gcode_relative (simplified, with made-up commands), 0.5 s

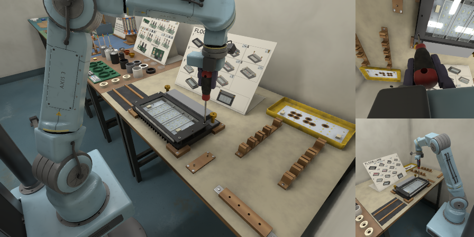R 511 -119 215, 0 0 -100, -37 93 0, 31. Base. Camera 99 -479 499, 48 63 -61, 78 -63 -3

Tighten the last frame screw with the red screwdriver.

G91 G1 X-4.2 Y-0.5 Z0.0 A-0.3 B-0.2 C-14.5 S25.3
